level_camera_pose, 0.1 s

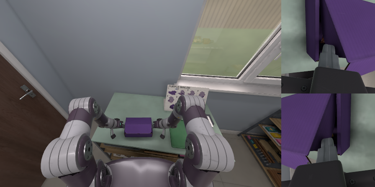R 104 753 388, -48 83 29, 88 46 15, 0. L -142 752 388, 47 83 28, 88 -45 -14, 0. Base. Camera 888, 0 69 73, 100 0 0
R526688347452583529588546515000 L465688347547583528588455486000 B500500500

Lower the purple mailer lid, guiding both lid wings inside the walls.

R526694345452583529588546515000 L465693345547584528588455486000
